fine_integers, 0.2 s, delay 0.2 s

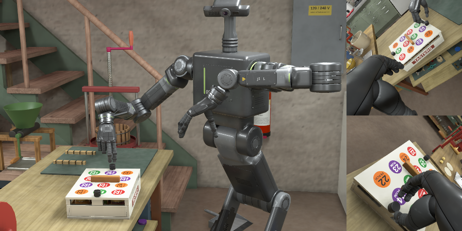R 421 -257 132, 0 0 -100, 60 80 0, 27, tips 15 25 124, 24 67 126, 6 67 125, -9 40 59, -21 39 54. L 346 148 292, 0 0 -100, -57 82 0, 96, tips 15 12 123, 21 -106 124, 4 -106 125, -13 -107 122, -28 -104 102. Base. Camera 1541 1223 740, -69 -69 -23, -71 71 -2
42149,-25707,13222,9880,29787,-5,2697,1504,2507,12449,2426,6706,12561,608,6703,12513,-926,3960,5927,-2140,3915,5389,34647,14799,29179,9399,-29974,-10,9600,1501,1199,12308,2111,-10566,12424,397,-10620,12530,-1256,-10690,12154,-2816,-10436,10223,0,0,0

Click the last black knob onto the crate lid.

42186,-25704,20368,9870,29802,-16,5189,1504,1307,12449,2425,7927,12561,608,8003,12513,-1020,3950,6350,-2133,3892,5696,34658,14804,29175,9399,-29976,-1,9600,1500,1198,12309,2111,-10566,12424,397,-10620,12530,-1256,-10691,12154,-2816,-10436,10223,13,12,1
